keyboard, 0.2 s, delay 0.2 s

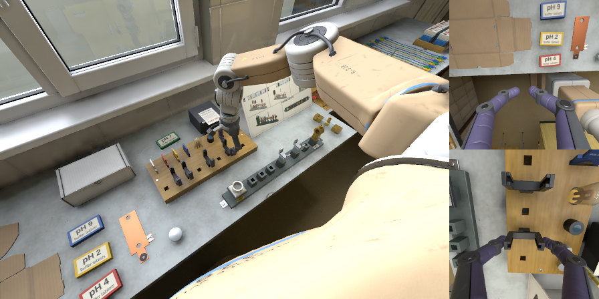R 17 573 476, 0 100 0, -58 0 81, 56, tips 0 -36 146, 0 36 146. L -416 404 -56, 1 100 -1, 82 0 58, 14, tips 0 16 146, 0 -15 147. Base. Head -35 51. Camera 651, 0 78 62, 100 0 0

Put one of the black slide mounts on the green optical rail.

R> d2 r27 x16
